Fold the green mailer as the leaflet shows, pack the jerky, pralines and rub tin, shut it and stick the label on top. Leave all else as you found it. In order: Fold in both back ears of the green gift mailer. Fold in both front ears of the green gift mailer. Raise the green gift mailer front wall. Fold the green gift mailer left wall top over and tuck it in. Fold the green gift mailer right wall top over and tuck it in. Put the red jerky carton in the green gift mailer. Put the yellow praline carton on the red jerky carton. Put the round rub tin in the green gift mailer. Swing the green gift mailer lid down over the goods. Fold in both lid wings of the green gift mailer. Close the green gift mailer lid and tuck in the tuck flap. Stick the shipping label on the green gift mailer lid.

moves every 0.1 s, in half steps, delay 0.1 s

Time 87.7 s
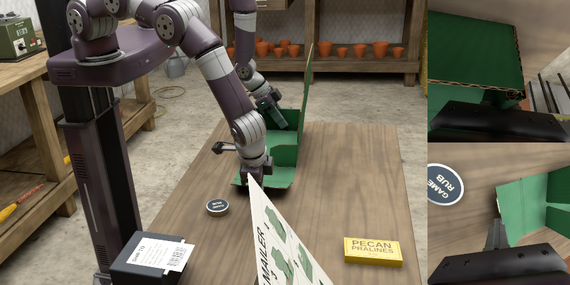C526 R514651485510592537524462589000e476542489 L546651580553584488529496596014e510534591

R514464551495500502500
R512460550485500505500
R512458550478500506500
R514454551474500507500
R516452552471500508500
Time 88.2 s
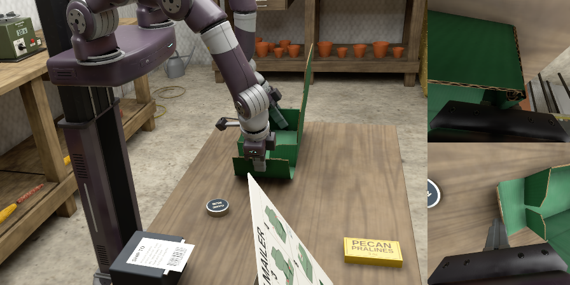C526 R518642497508595530525469592000e479529499 L546651580553584487529496596014e510534591

R517454554468500509500
R519460561470500510500
R521468566475500507500
R520476568481500503500
R519484566490500503540
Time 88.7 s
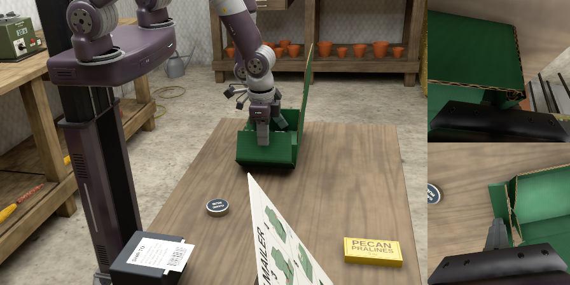C526 R521631512501600506526494596000e483515518 L546651580553584487529496596014e510534590

R513496544507500499500
R504508517524500494540
R498522495534500490540
R496532490537500489540
R499534493537500489500
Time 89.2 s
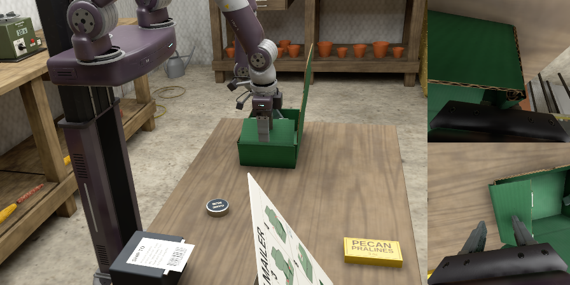C526 R524631521503599515526485595070e484516520 L546651580553584487529496596014e510534590

R499530502532500491478
R503522514520500493500
R506512524510500497488
R509506532501500498500
R508508533497500501500
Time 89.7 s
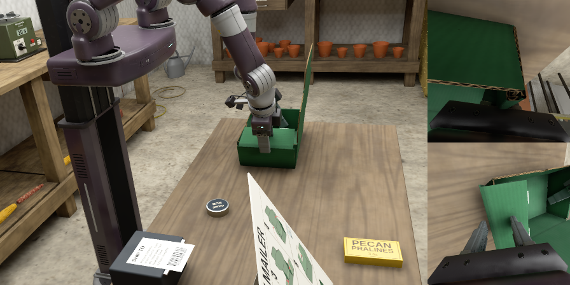C526 R524637522510592538524461589050e483525512 L546651580553584487529496596014e510534590

R504506523
R501502509
hold
hold
R497512501478500506500
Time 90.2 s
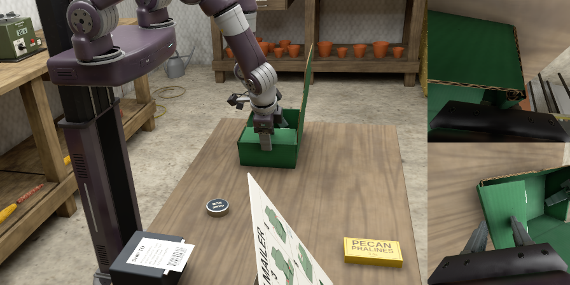C526 R526638527509593537525462589050e484525515 L546651580553584487529496596014e510534590

R497522503456498513497
R500526504447498513500
R502526501449500508494
R506524496465502484500
R512522492481500460492
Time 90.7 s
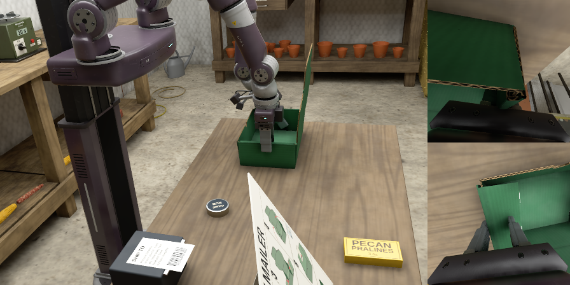C526 R525643527502600506526494596041e489525527 L546651580553584487529496596014e510534590

R512516492491498458500
R513514494494498465500
R514510493495500470500
R510508491493500474497
R505504493496500483496
